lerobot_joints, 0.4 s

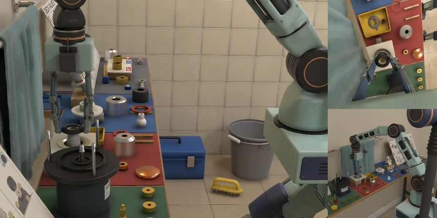R joints 3 35 20 80 -13 68 -72, 583 100 105, 0 0 -100, -100 -1 0, 48. Torso joints 218. Base. Camera 466 1103 521, -7 -93 -36, -100 7 3
{"j1.pos": 3.1, "j2.pos": 34.9, "j3.pos": 20.4, "j4.pos": 79.8, "j5.pos": -12.6, "j6.pos": 67.5, "j7.pos": -71.5, "grip.pos": 35, "t1.pos": 217.8, "forward.pos": 0.0, "left.pos": 0.0, "turn_left.pos": 0.0}

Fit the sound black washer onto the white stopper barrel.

{"j1.pos": 3.3, "j2.pos": 34.7, "j3.pos": 20.5, "j4.pos": 80.6, "j5.pos": -12.4, "j6.pos": 67.0, "j7.pos": -71.6, "grip.pos": 25, "t1.pos": 217.8, "forward.pos": 0.0, "left.pos": 0.0, "turn_left.pos": 0.0}
